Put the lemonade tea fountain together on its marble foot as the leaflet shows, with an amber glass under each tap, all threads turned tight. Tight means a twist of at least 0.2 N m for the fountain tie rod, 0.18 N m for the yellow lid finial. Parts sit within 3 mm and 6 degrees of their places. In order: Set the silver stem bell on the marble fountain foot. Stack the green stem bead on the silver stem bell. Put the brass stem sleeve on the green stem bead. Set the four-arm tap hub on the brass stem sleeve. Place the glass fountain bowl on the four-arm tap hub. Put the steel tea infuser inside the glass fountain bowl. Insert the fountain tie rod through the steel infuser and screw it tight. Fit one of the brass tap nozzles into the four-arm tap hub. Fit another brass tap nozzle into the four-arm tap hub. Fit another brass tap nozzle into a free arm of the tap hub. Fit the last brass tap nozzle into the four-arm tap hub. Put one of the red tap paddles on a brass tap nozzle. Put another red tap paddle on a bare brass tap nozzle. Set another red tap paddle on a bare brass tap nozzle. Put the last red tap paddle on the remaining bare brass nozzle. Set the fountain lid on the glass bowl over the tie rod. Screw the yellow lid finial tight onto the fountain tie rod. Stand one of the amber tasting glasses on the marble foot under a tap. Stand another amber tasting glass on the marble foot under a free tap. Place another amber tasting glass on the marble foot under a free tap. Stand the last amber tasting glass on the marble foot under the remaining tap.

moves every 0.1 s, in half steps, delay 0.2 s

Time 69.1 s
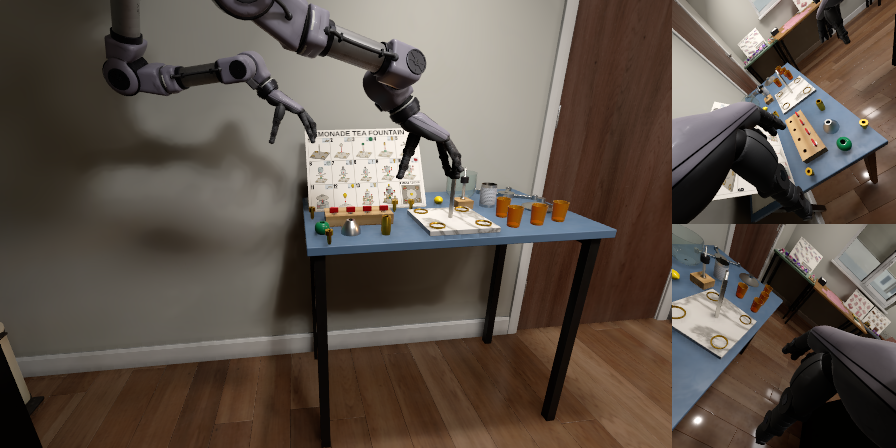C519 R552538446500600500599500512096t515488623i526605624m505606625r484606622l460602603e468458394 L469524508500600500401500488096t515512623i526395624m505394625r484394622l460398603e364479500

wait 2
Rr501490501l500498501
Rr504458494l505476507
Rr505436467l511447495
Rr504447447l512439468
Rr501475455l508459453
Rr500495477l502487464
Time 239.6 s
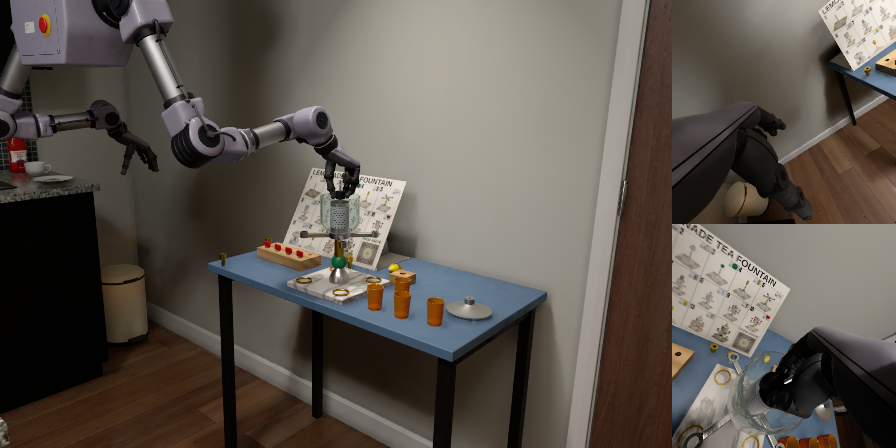C514 R505573630499600500589500546020t514527624i522561625m505562626r489540565l473538559e421535567 L334574730500600500434500425096t515512623i526395624m505394625r484394622l460398603e262529653

R502500498500574500500m500481492r500500497l500500498
R500500496498572500500i499486495l500500498
R500500496498572500500t507529489r500500497l500500498
R500500496498574500500
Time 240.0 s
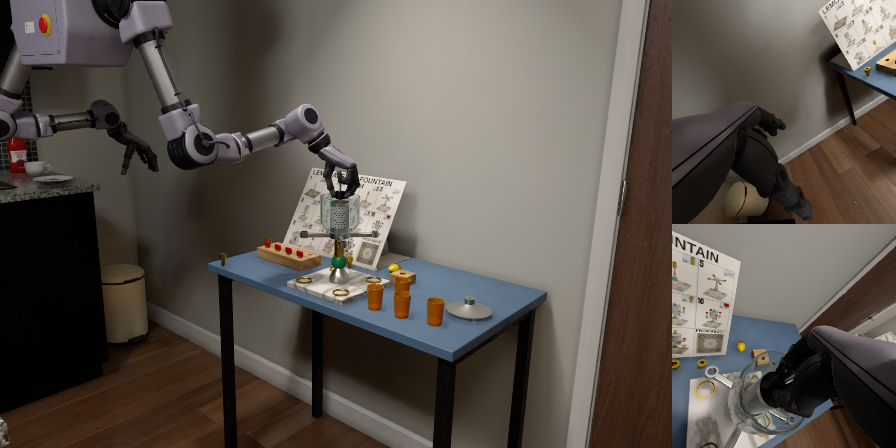C514 R505573630500600501600500502019t513528624i522560625m505562626r489540562l473538556e418537578 L334574730500600500434500425096t515512623i526395624m505394625r484394622l460398603e262529653

R498500496498572500500m500481491r500501497l500501498
R498500496498554500500
R498500498498536500500
R498500498500526502500t510529489r500501498l500501498
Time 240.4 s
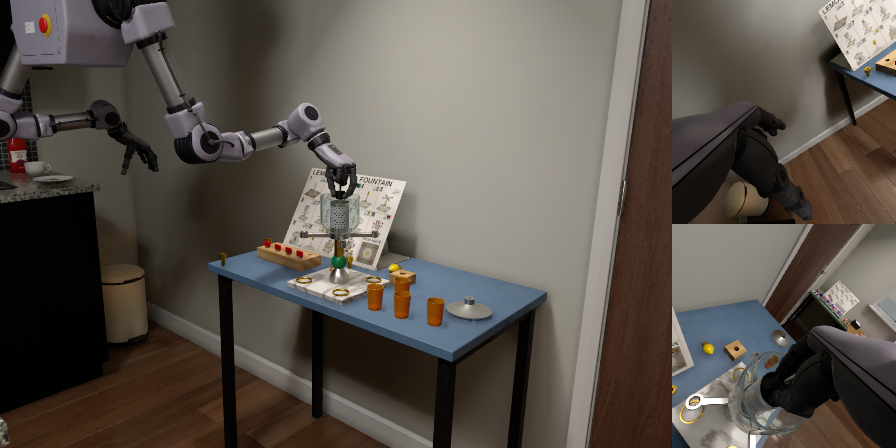C514 R505573630500600500588500453019t512528624i522560625m505562626r489540559l473538554e419536591 L334574730500600500434500425096t515512623i526395624m505394625r484394622l460398603e262529653

R498500498500526502500
R498500498500526502500t512529489r500501499
R498500498500524502500
R498500500500496500500
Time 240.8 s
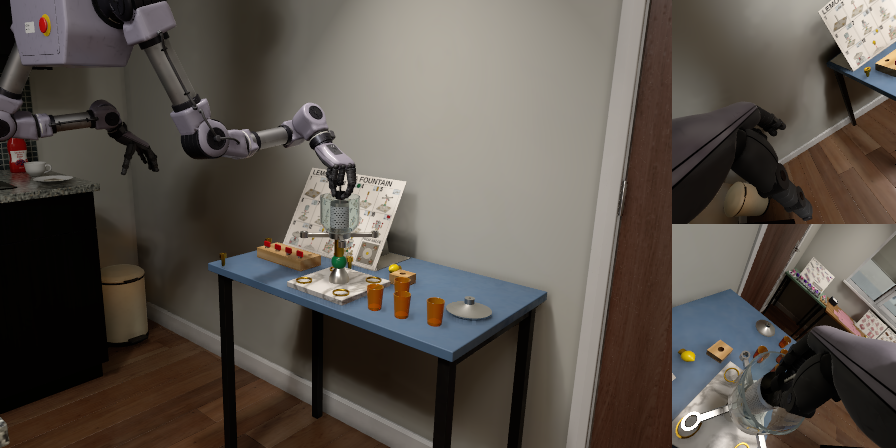C514 R505573630500600500575500434018t510528624i522560625m505562626r488542556l472539552e421534597 L334574730500600500434500425096t515512623i526395624m505394625r484394622l460398603e262529653

hold
hold
hold
hold
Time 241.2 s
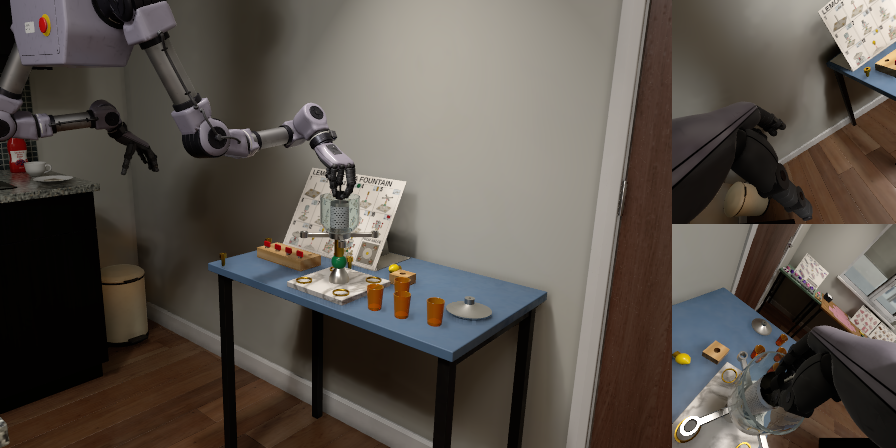C514 R505573630501600500574499432019t513528624i522561625m505562626r488542556l472539551e421534598 L334574729500600500434500425096t515512623i526395624m505394625r484394622l460398603e262529653

R498500500500502502500t510531487i499485494m500480489r500501500l500501500
R498500500502504502500t510533487i499484494m500479489
R498500500502512502500
R498500500500518502500
R498500500500514502500t511533486
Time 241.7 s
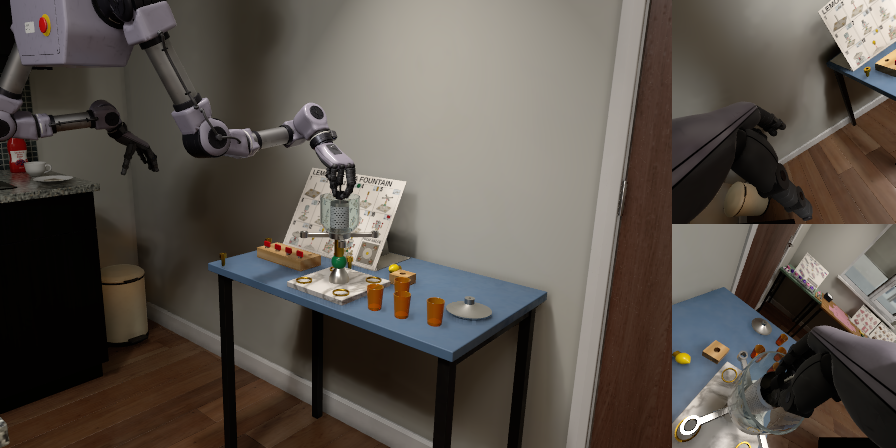C514 R505573630500600500573500432018t513528624i522561625m505562626r488543556l472540551e422534598 L334574730500600500434500425096t515512623i526395624m505394625r484394622l460398603e262529653

hold
hold
R498500500500500500500
hold
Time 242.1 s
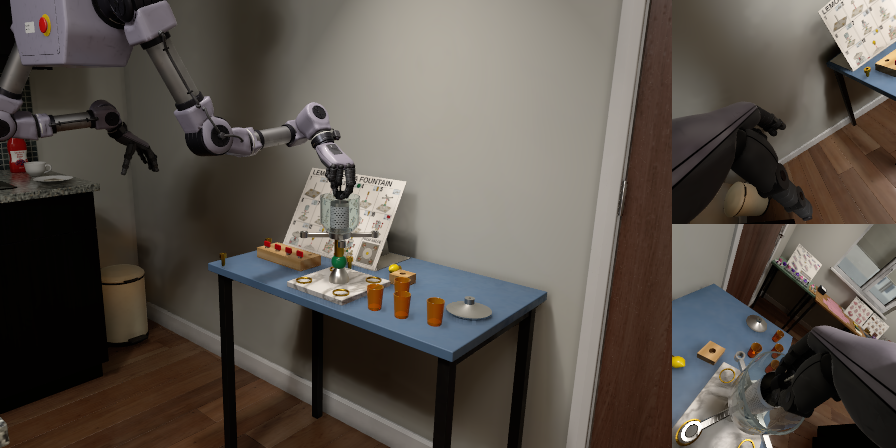C514 R505573630500600500567500426018t513528624i522560625m505562626r488543556l472540551e423533599 L334574730500600500434500425096t515512623i526395624m505394625r484394622l460398603e262529653

hold
hold
R500500500500500500500
hold
hold
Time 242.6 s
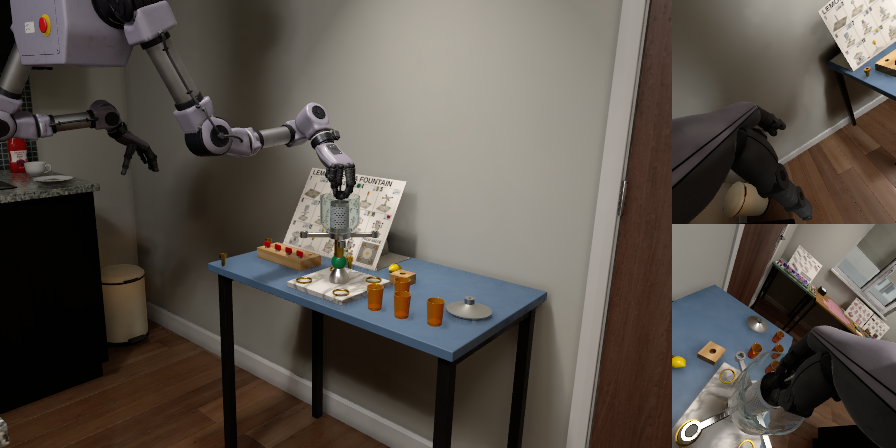C514 R505573630501600500568499427018t514528624i522560625m505562626r488543556l472540551e422533599 L334574730500600500434500425096t515512623i526395624m505394625r484394622l460398603e262529653

hold
Rt511532487i499486494
R498500500500504502500t505516496i499493498m500490496
R496500500500506502500t499500500i500500501m500499500
Rt500499500i500501500m500501500
hold
